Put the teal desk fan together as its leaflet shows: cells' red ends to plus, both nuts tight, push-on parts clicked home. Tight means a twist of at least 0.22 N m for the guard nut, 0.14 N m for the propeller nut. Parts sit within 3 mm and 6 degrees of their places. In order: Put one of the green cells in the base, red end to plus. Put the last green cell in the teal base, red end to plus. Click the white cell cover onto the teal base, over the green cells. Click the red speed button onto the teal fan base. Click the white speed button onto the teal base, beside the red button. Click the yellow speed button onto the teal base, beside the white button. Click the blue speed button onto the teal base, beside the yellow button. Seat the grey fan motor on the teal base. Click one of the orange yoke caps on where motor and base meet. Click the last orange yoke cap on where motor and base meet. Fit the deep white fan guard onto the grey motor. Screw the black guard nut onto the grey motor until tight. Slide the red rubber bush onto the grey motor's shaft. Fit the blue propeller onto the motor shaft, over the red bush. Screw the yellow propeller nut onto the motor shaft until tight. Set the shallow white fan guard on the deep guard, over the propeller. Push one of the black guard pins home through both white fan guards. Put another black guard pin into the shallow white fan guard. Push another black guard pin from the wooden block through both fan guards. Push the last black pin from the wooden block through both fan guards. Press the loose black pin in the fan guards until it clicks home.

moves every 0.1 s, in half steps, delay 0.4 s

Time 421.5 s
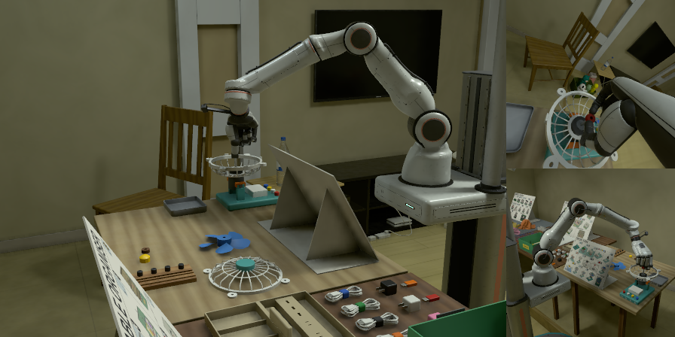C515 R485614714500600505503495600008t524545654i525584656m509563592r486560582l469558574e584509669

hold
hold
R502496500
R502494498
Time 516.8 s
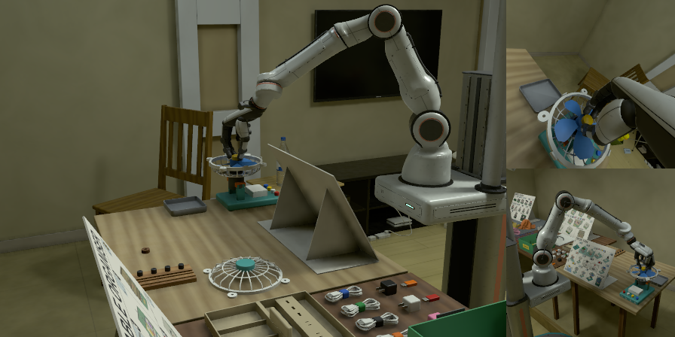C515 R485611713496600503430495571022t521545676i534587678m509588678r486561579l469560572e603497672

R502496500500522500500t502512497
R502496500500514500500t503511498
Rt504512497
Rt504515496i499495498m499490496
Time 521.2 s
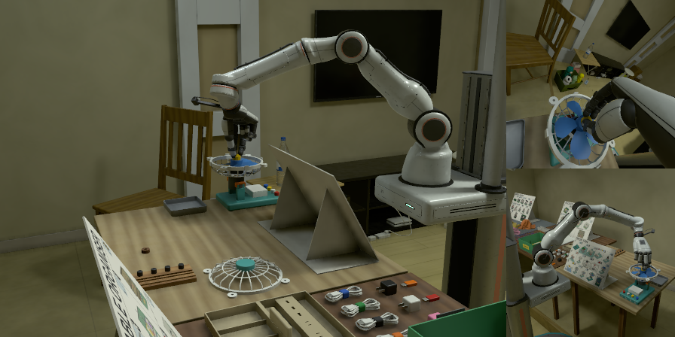C515 R484609713501600505532495595007t524556673i533580676m509588678r486561581l469559573e577515669

R506504498t498492502i500510502m500501499r501496505l501499504
R506502498t498483503i501516502m500508500r501498508l501498506
Rt497480503i501514502m500509500r500499506l501497509
R504500500t497482503m500507501r500500504
Rt499492501r500500503l501498504
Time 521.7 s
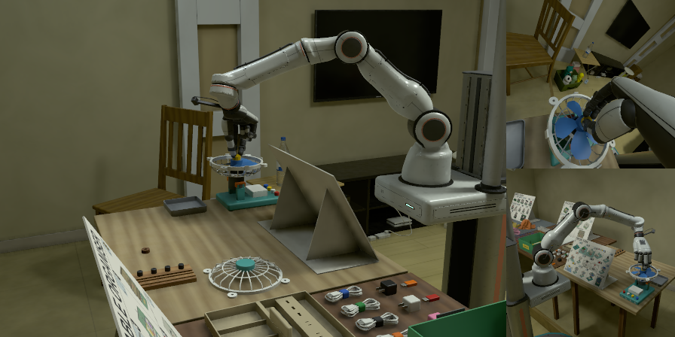C515 R484609713501600505533495594007t524556673i533580675m509588678r485560582l469559574e577515669

Rt500499500r500500503l500500502
Rt500503500r500500503
Rr500500503
Rt500502500l501500500
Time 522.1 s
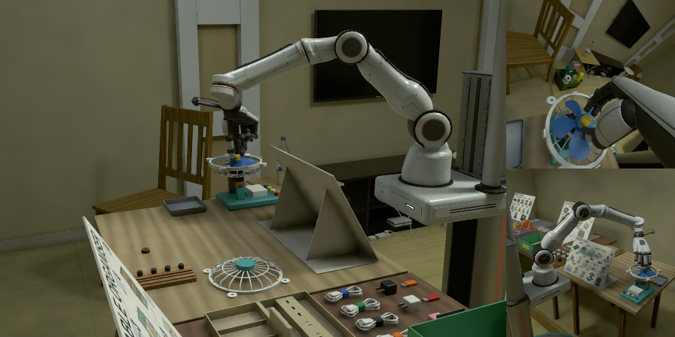C515 R485610713501600504533496594040t521535677i534595678m509596678r486557589l470555583e577515669

R502498500500496500500
R502500500500482500500
R502500498500464500500
R504498498500442500500
R504498498502426500500
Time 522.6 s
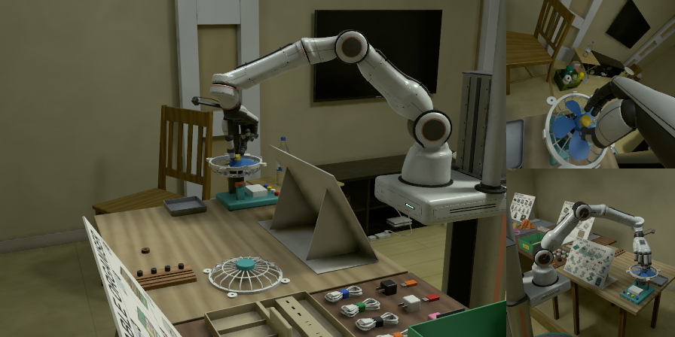C515 R485609713501600504532496595038t521537677i534596678m509596678r486557593l470556585e577515669

R506498498500418502500
R506498498500416502500
R504498498500418502500
R504500498500420502500
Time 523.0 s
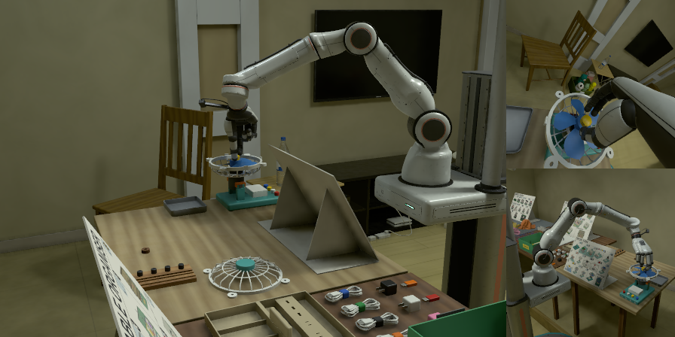C515 R484610713501600504500496600037t521537677i534596678m509596678r486557594l470555585e584509669

R504498500498434502500
R504498500498452502500
R502496500500474504500
hold
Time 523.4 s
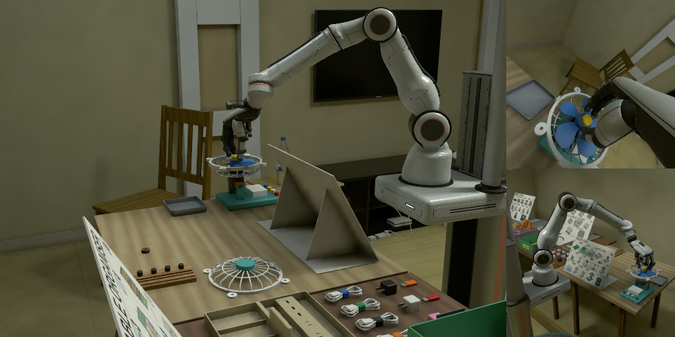C515 R485610713499600504441496581037t521537677i534596678m509596678r486557594l470555585e598499671

hold
hold
hold
R502500500t500505500i500496500m500495500
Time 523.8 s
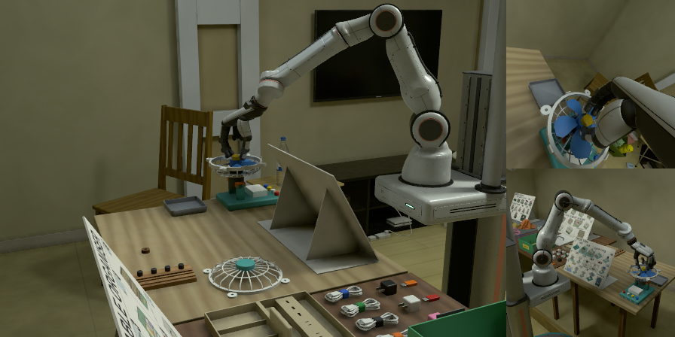C515 R485610713497600503420495560037t521537677i534596678m509596678r486557594l470555585e604497673

hold
Rt500505500i500496500m500495500
R502500498t500505500i500496500m500495500
Rt500504500i500496500m500495500
R502502498t500504500i500495500m500499500
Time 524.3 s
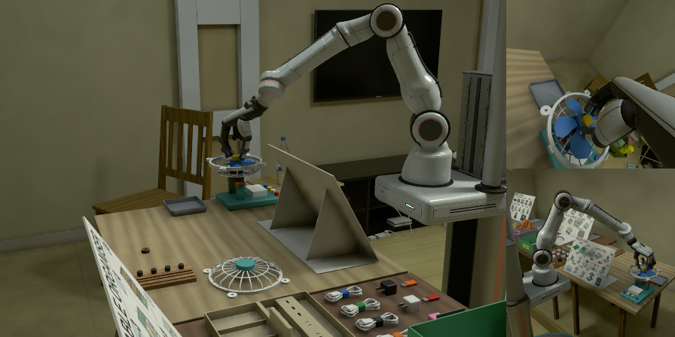C515 R485610713496600503420495560033t521540677i534594678m509594678r486557594l470555585e605496673

R502504500t500505499i500499500m500497499
Rt501516495i499494498m500492496r500500497l500500497
R502504500t502526491i498489496m499486494r500500496l501500496
Rt503528490i498488496m499485494r500500496
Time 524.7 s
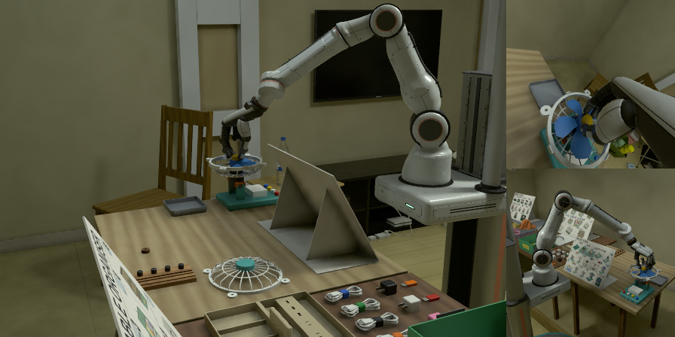C515 R485610713496600503420495560024t521544677i534589678m509590679r486557594l470555585e605496673

Rt502524492i498490497m499487495r500500496l501501496
Rt503526490i498488496m500486494r500500496
Rr499500496l501501497
Rr499501496l500501497
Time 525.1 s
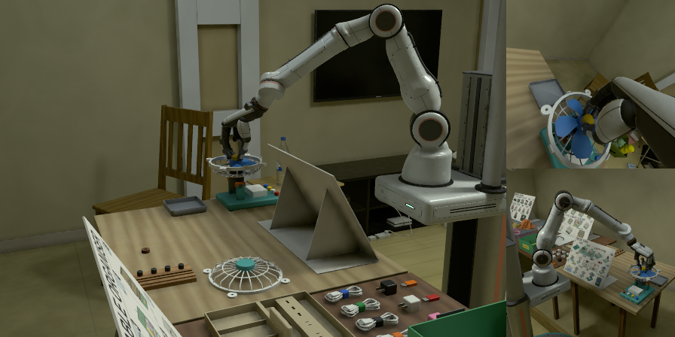C515 R485611713496600503420495560019t522547676i534587677m508589677r486557590l470556581e604497673

Rt502523492i498490496m500487495r500501496l500501497
R502500498500506500500t501518495i498493498m500490497r500501496l500501497
R502498498500512500500r500501496l500501497
R502500498500520500500t501519494i499492498m499489496
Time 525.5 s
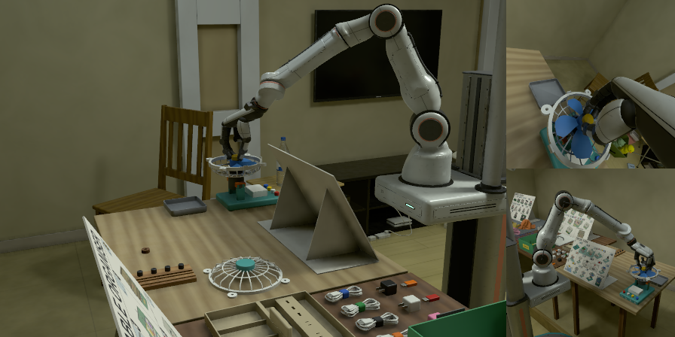C515 R485611713496600503420495560019t522547676i534587677m509589677r486557586l470557578e604497673

R502500500500524500500t503523493i499490497m499487495r499502498l500501498
R502500500500522500500t504525491i498489496m499486494
R502500500500516500500t505527490m499485493r499502499
Rt506527491
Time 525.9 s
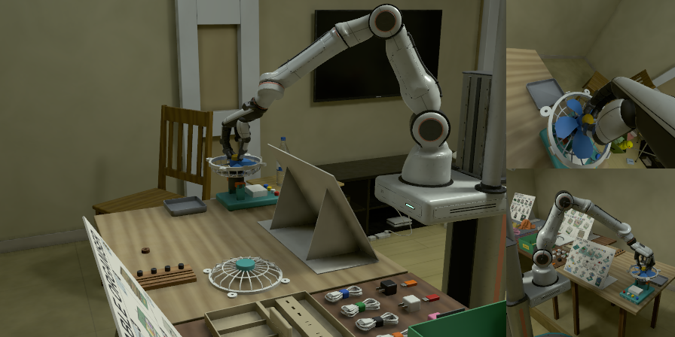C515 R485611713496600503426495567020t520547676i533587677m509589678r486558580l469558573e603497673

Rt508527491m499484494
hold
hold
R502498500498508500500
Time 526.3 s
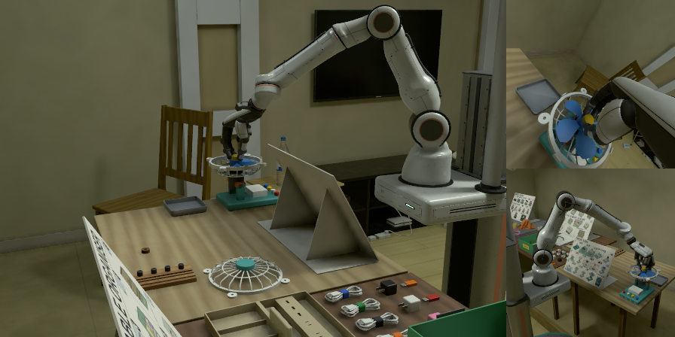C515 R484611713496600503434495575019t518547676i534586677m509590677r485560579l469559572e602498672

R502498500498516500500
R502498500500522500500
R502498500500526500500
R502498500500522500500t509527490r500501500
R504498500500516498500
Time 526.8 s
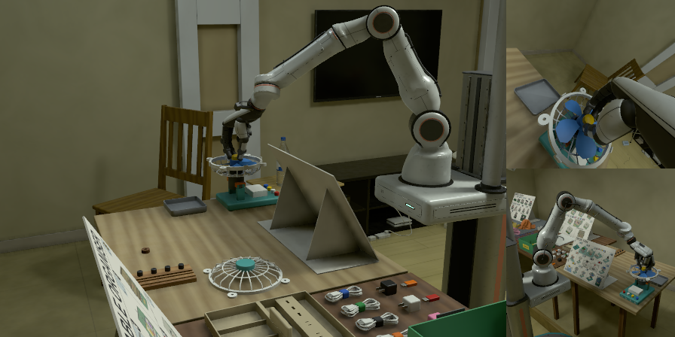C515 R484611713497600503436495577019t518547676i534585677m509590678r485560579l469559572e601498672

R504498500500510498500
Rt511527490
hold
R504498500498502500500
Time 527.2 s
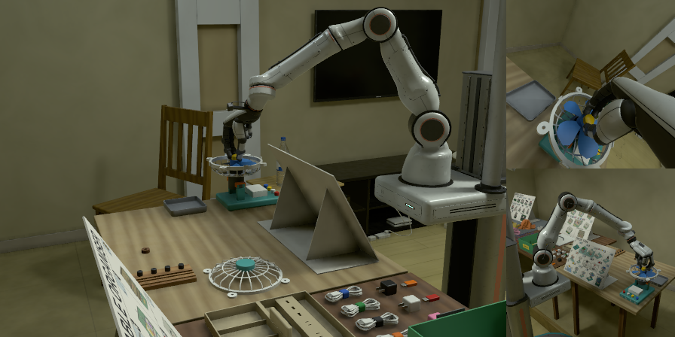C515 R484611713497600504448495586018t517548676i534585676m509590678r486561579l469559572e599499671

Rt512527490m499483493
hold
hold
R504498500498508500500
R504498500498516500500t513527490
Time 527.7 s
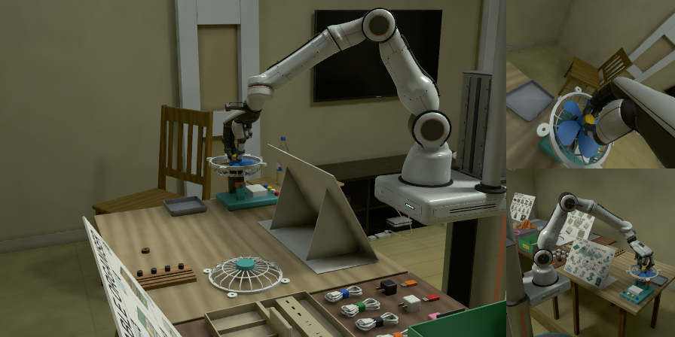C515 R484611713497600504450495587018t517548675i534585676m509590678r486561579l469559572e598500670

R502498500500522500500
R502498500500526500500
R502496500500524500500
R502496500498518500500
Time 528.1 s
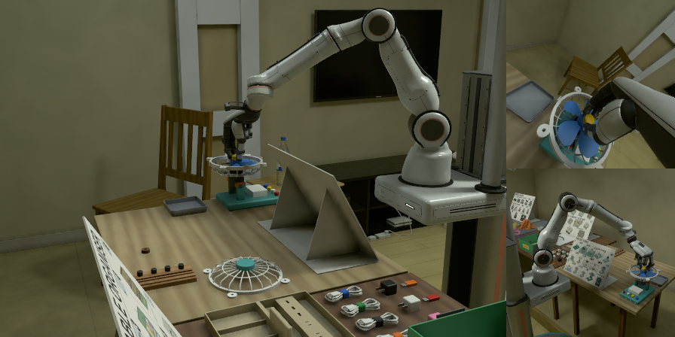C515 R484611713497600504453495588018t518548675i534585676m508590678r486561579l469559572e598500670

hold
R504498500500506500500t515527491
hold
hold
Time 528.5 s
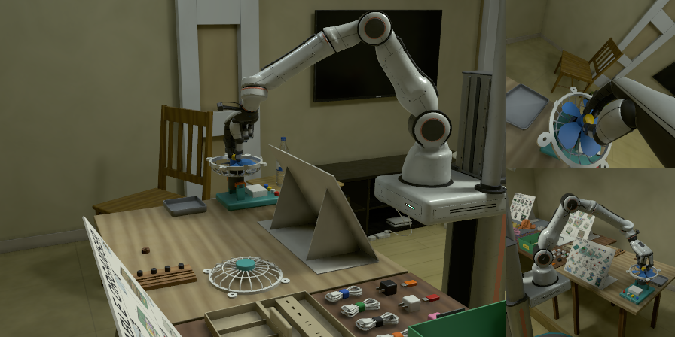C515 R484611713498600504467495594018t517548675i534585677m508590678r486561579l469559572e594502670

hold
Rt508514496i499495499m500491497
Rt499500500i501500500m500499500
Rt491497500i500502500m500501500
Rt493497500i500503500m500502500
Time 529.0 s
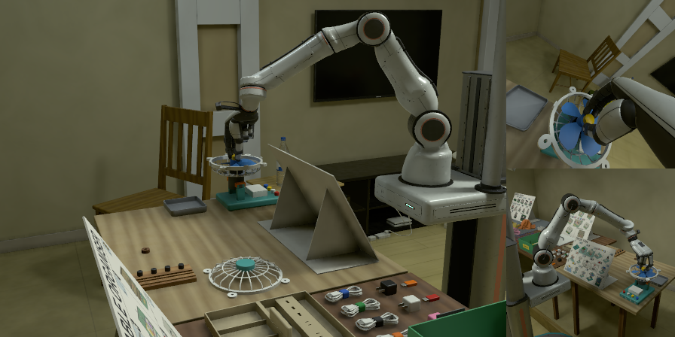C515 R484611713498600504469495595018t518548676i534585676m508590678r486561579l469559572e593502669

Rt496498499i500503500m500502500
Rt498498499i500503500m500503500
Rt500490500i500511501m500509500r500498505l501498504
Rt502486501i500516501m501510500l500498505
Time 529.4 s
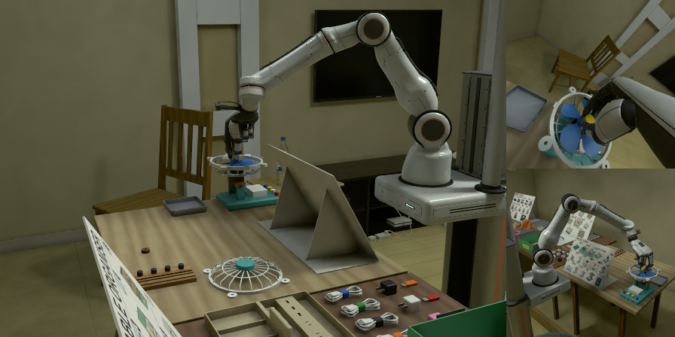C515 R484611713498600504470495595020t522546676i534585676m508591678r486561579l469559572e593502669

Rt502490501i499513501m501506500r500496506l501498508
Rt502496501i499504501m501501500r500498507l501499506
Rr500499506l500500504
Rt501500500i500498500r500500506l500500502
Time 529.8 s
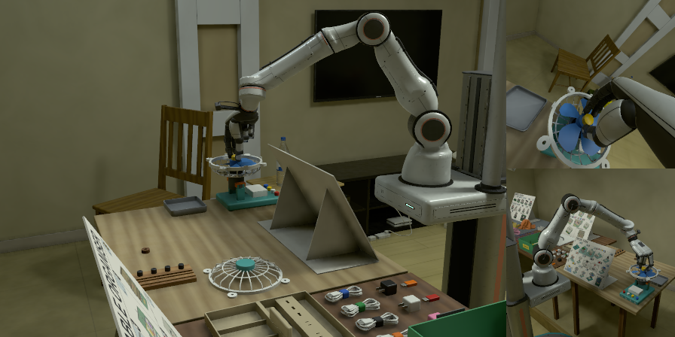C515 R484612713498600504471495595036t519539676i534594677m508598678r486559582l469558574e593502669

Rr500500503l500500502
Rr500500503l501500502
Rl501500502
Rl501499501
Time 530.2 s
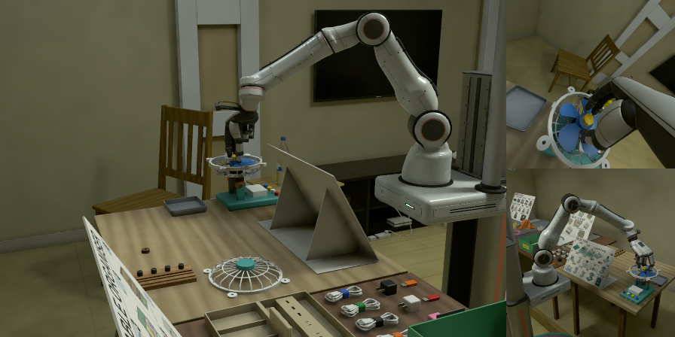C515 R484611713498600504471495595048t521532677i533602678m509601678r486557589l469556581e593502669

Rl501499501
R502492500t500494500i500505500m500505500
R502480500t500493500i500507500m500507500
R504466494
R505458484500498500500
R507458460500492500500
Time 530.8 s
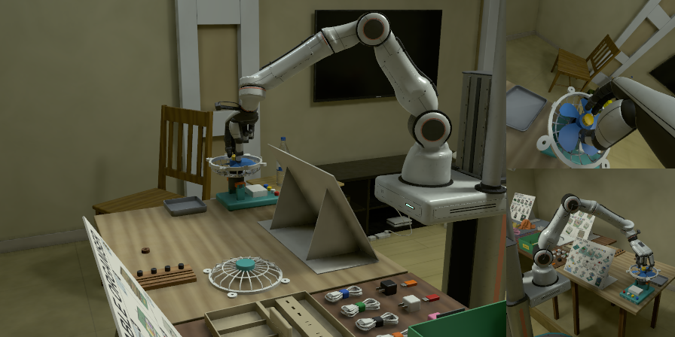C515 R484611713498600504470495595048t521532677i533601678m509601678r486557594l470556584e593502669

R509466428500486498500
R513476403500482498500
R514486391498480500500
R514492387498480500500
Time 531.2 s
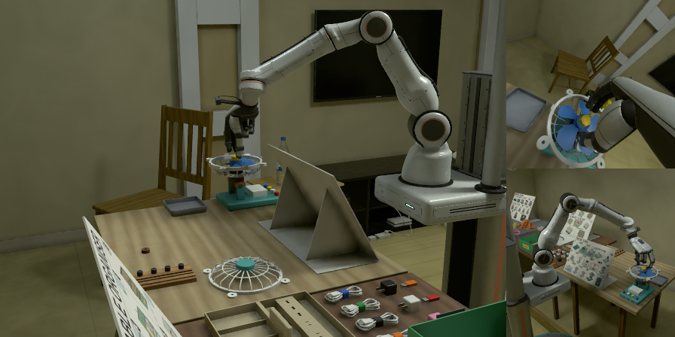C515 R485606711498600504470495595061t521525677i533608678m509608678r486557594l470555584e596501669

R514496387498478498500
R514498385498478498500
R514500385496478498500
R514500385496478500500
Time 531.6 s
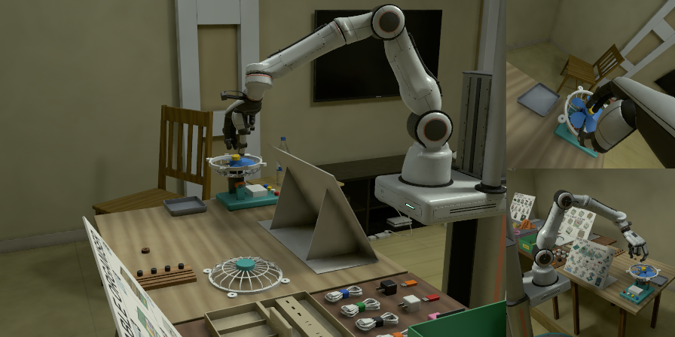C515 R487600692498600504458495591061t521525677i534608678m509608678r486557594l470555584e603497663

R514500387496480500500
R514500385496480498500
R515500383496478498500
R514504385498478498500
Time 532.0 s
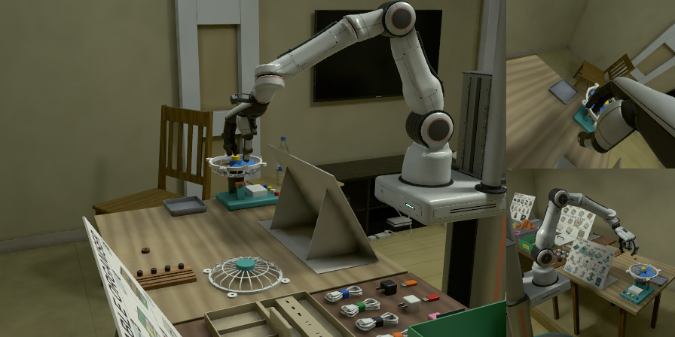C515 R490600664498600504442496582062t521525677i534608678m509608678r486557594l470555584e608495657

R514508387498478498500
R512516385496478500500
R512524389496478500500
R514534393496480498500
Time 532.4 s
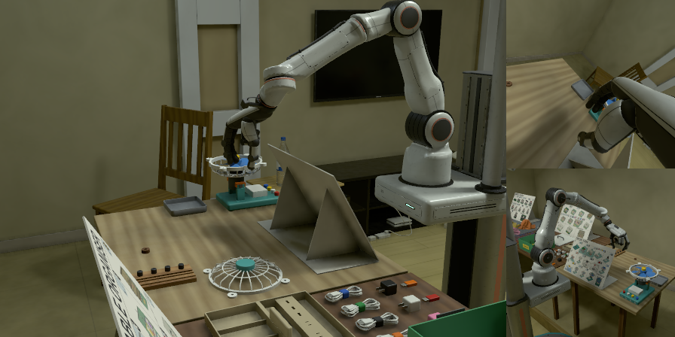C515 R492600642498600503432497573062t521525677i534608678m509608678r486557594l470555584e609495653

R512546395496480498500
R511558401496480500500
R511566409496482500500
R510570413496484500500
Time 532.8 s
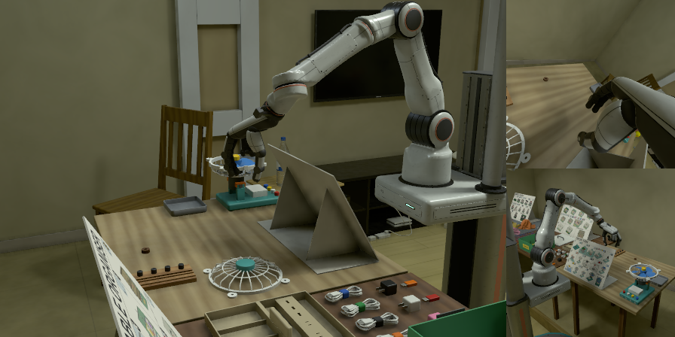C515 R495603617498600502421497561062t521525677i534608678m509608678r486557594l470555584e608497646

R510572413498484500500
R510568417498484500500
R509562426496486502500
R508546444496488502500
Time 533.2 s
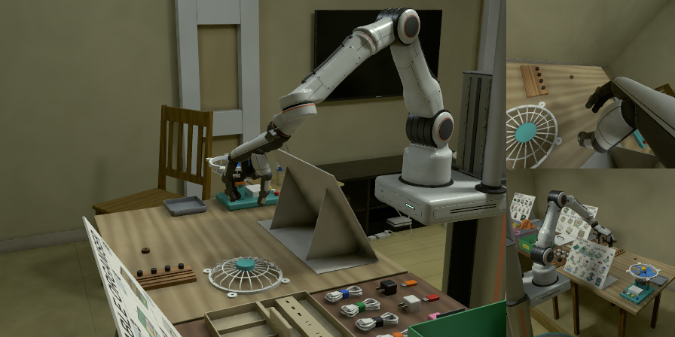C515 R498615595499600502413499550062t521525677i534608678m509608678r486557594l470555584e603502637

R505530464
R501514484498496500500
R502506494
hold
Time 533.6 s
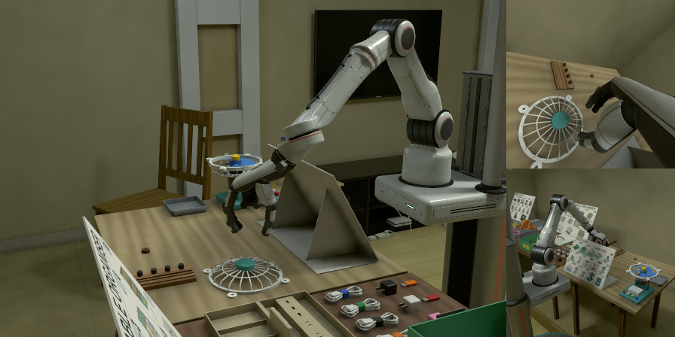C515 R500630577499600501408499540062t521525677i533608678m509608678r486557594l470555584e598509626

hold
R500498504
hold
hold
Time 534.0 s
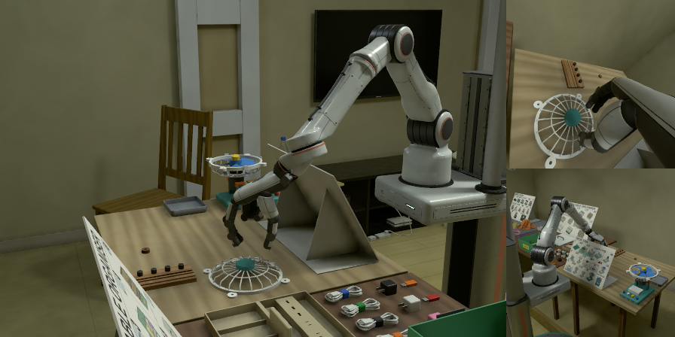C515 R500635572500600501407499536062t521525677i533608678m509608678r486557594l470555584e596512623

R502498502
hold
hold
hold
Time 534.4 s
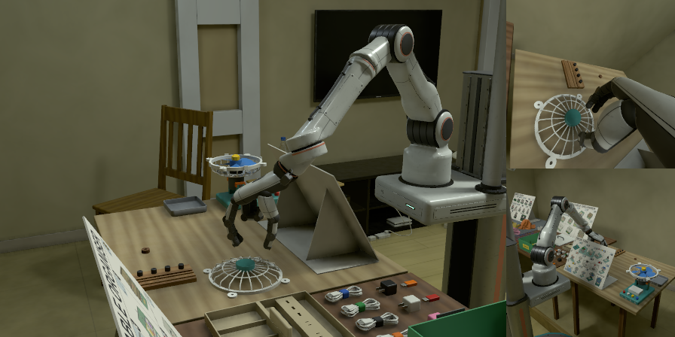C515 R500635571500600500407499536062t521525677i533608678m509608678r486557594l470555584e596512623

R500498504
R498498506
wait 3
R496506494t500502500i500498500m500498500
R491516485500500502500
R484530475
R482538471500500502500
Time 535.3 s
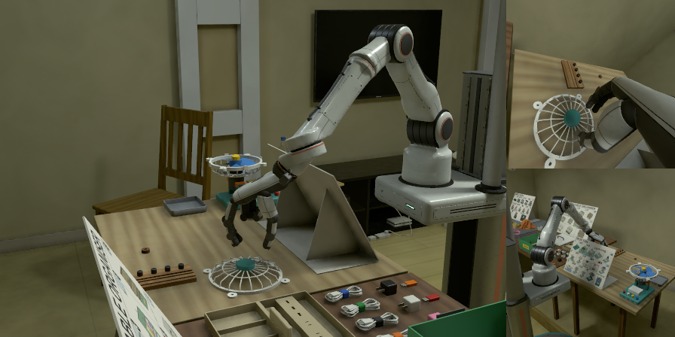C515 R500635572500600500407499536062t521525677i533608678m509608678r486557594l470555584e596512623

R487536479
R496526494
R500516502
R502510502
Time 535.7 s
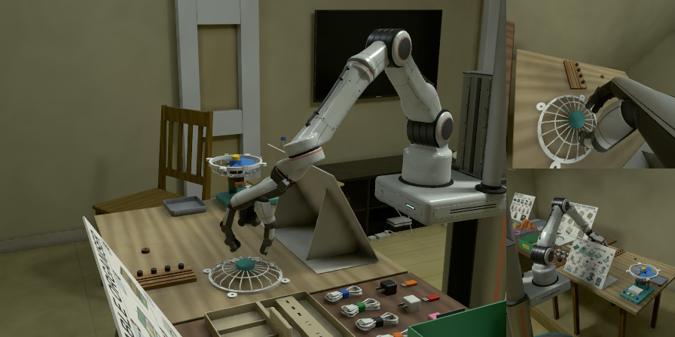C515 R498639568499600501407499536058t521527677i533606678m509606678r486557594l470555584e593516620

hold
Rt501500500
R502502504
Rt501499500
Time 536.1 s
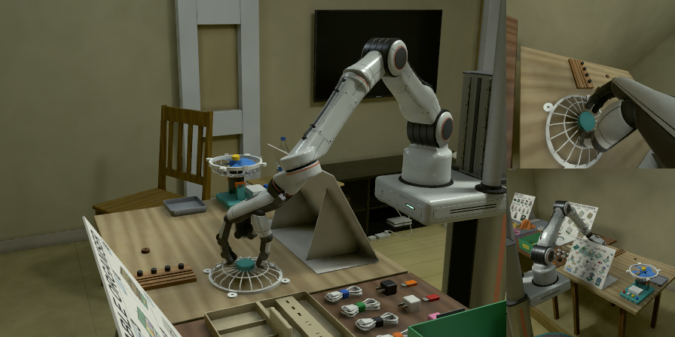C515 R496645565499600501407498536058t521527677i533606678m509606678r486557594l470555584e591521617

R502502504500502502500t501499500
hold
R502500502
hold
Rt501504500i500495500m500495500
hold
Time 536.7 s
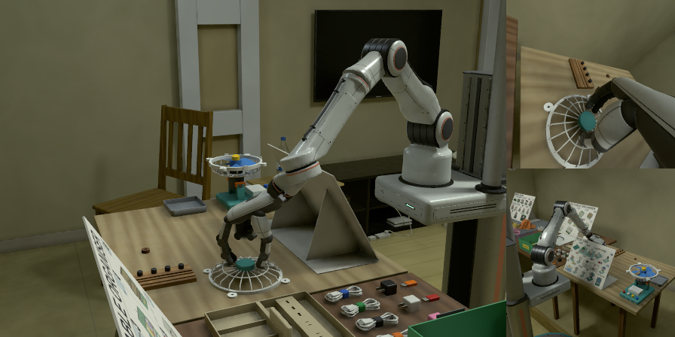C515 R496646565498600500407498536058t521527676i533606678m509606678r486557594l470555584e591521617

Rt501504500i500495500m500495500
Rt500504500i500495500m500495500
Rt500504500i500495500m500495500
Rt500504500i500495500m500499500
R502500504t500504500i500495500m500501500
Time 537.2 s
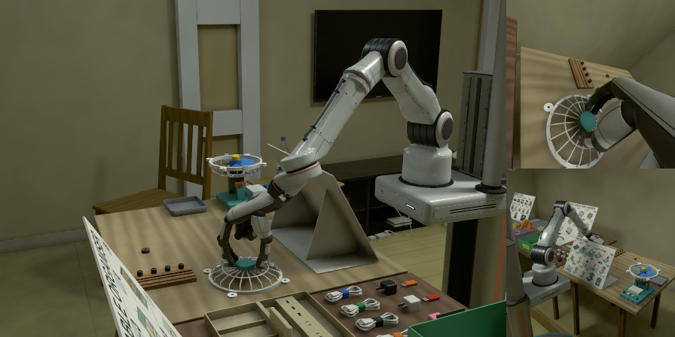C515 R496646565498600500407498537051t521529676i533602678m509602678r486557594l470555584e591521617

Rt500505500i500500499
Rt500505500i500501500
Rt500501500i500498500m500498500
Rt501504499i500494500m500496499r500501498l500500499
Rt501508498i499491498m500494498r500500496l500500496
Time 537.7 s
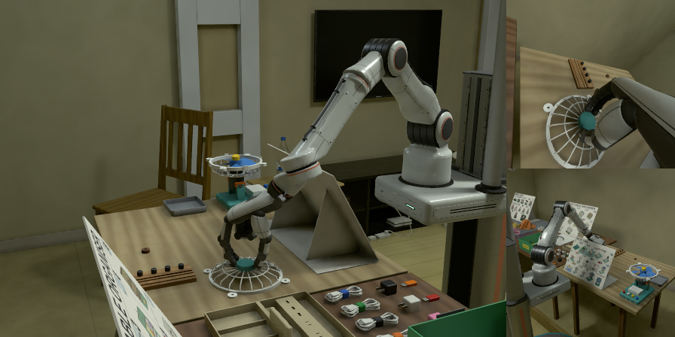C515 R496646565498600500407498537044t521533677i534597678m509600678r486557594l470555584e591521617

Rt501511498m500494498r500500496l501501496
Rt501512498i499493498r500500496l501501496
Rr500500496l501501496
Rr500500496
Rr500501496l500501497
R502496502r500501496l500501497
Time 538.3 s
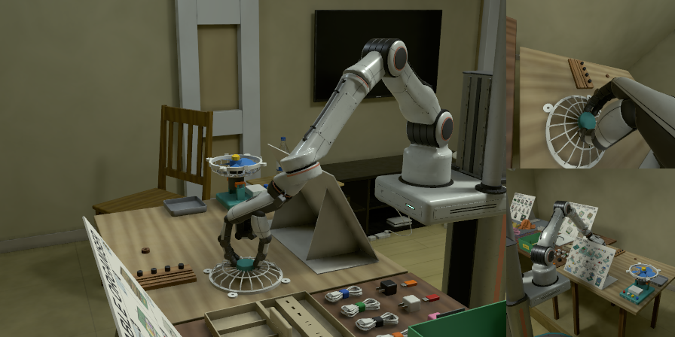C515 R496646565498600500407498537041t521534676i534595678m509598678r486557590l470556581e591521617

R502490502
R502482502r499501496l500501497
R502480504
R502484504
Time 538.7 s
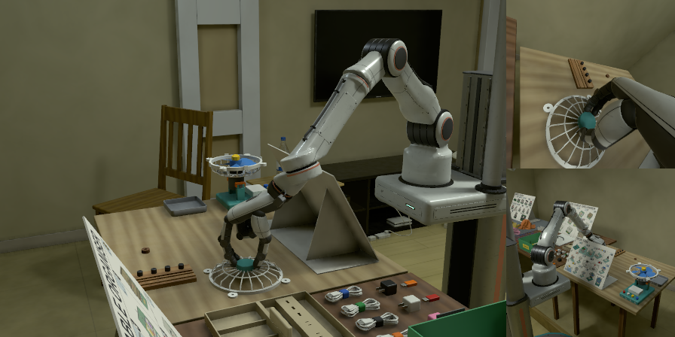C515 R496646565498600500407498537040t521535677i534595678m509598678r486557586l470557577e591521617

R500490502r500502498l500501499
hold
hold
hold
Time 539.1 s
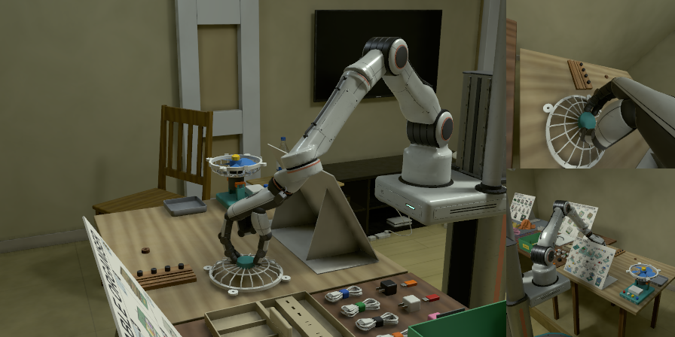C515 R496643565498600501407498537040t521535677i534595678m509598678r486558581l469559573e591520617

hold
R497488510500498500500
R495476520500494500500
R488456533500490500500
R481440545500488500500
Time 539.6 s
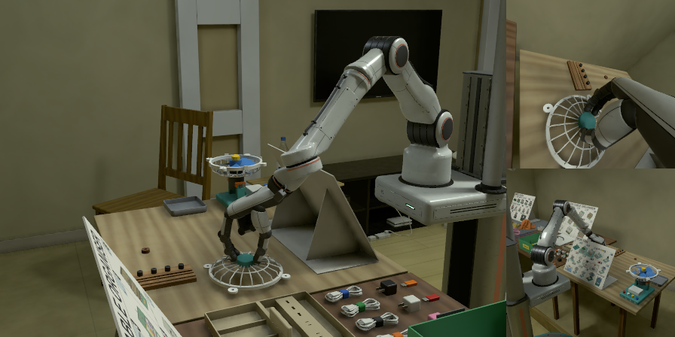C515 R496642565498600501407498537040t521535677i534595678m509598678r486560580l469560572e592519617

R476428554500486500500
R476424558500484500500
R474420560500482500500
R474422558500484498500
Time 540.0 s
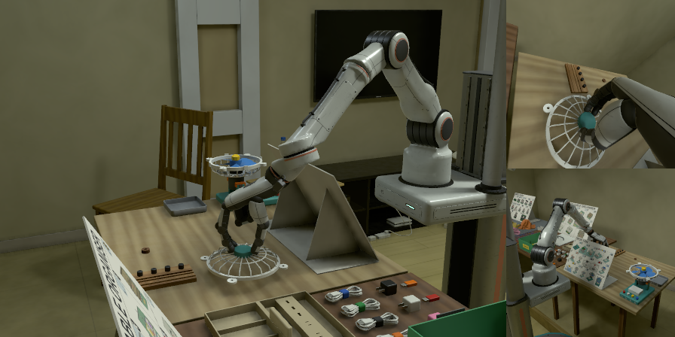C515 R493634572498600501405498530040t521535677i534595678m509598678r486560580l469560572e593514624

R474422558500484500500
R474422558500484500500
R474422560500484500500
R474422560500484500500
